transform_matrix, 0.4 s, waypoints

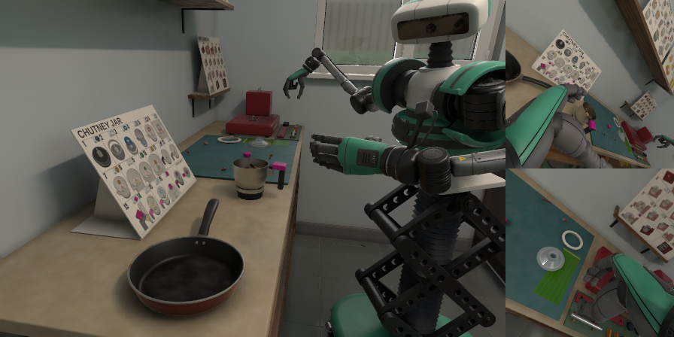R 320 -740 1044, 0 0 -100, 97 -26 0, 31, tips 15 24 124, 24 70 125, 6 70 125, -10 40 66, -21 39 60. L 377 227 1062, -6 -100 -5, -100 6 1, 96, tips 16 22 118, 21 -115 119, 4 -116 120, -13 -116 117, -28 -112 96. Base. Camera 636 975 1244, -7 -95 -32, -100 6 3
right matrix: 0.262 0.965 0.003 0.320 0.965 -0.262 0.004 -0.740 0.005 0.002 -1.000 1.044; gripper: 0.031; thumb: 0.015 0.024 0.124; index: 0.024 0.070 0.125; middle: 0.006 0.070 0.125; ring: -0.010 0.040 0.066; little: -0.021 0.039 0.060
left matrix: 0.006 -0.998 -0.056 0.377 -0.048 0.055 -0.997 0.227 0.999 0.009 -0.048 1.062; gripper: 0.096; thumb: 0.016 0.022 0.118; index: 0.021 -0.115 0.119; middle: 0.004 -0.116 0.120; ring: -0.013 -0.116 0.117; little: -0.028 -0.112 0.096
base: 0.000 0.000 0.000

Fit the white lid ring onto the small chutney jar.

right matrix: 0.262 0.965 0.003 0.320 0.965 -0.262 0.005 -0.741 0.006 0.002 -1.000 1.044; ring: -0.011 0.040 0.066
left matrix: 0.006 -0.998 -0.056 0.377 -0.049 0.055 -0.997 0.227 0.999 0.009 -0.049 1.062; thumb: 0.015 0.022 0.118; index: 0.021 -0.114 0.119; middle: 0.004 -0.115 0.120; little: -0.028 -0.113 0.096
base: -0.037 -0.079 0.144
